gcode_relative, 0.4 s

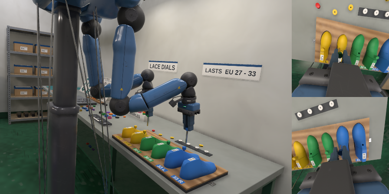R 350 -362 178, 16 -1 -99, 0 -100 1, 16. L 339 -73 172, 16 -1 -99, 0 -100 1, 16. Base. Camera -359 -935 436, 60 78 -15, 80 -60 9

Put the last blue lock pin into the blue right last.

T1 G91 G1 X0.0 Y0.0 Z0.0 A0.0 B0.0 C0.0 S0.4
T2 G91 G1 X0.0 Y0.0 Z0.0 A0.0 B0.0 C0.0 S0.3
M100 (base) -5.1 -62.8 0.1
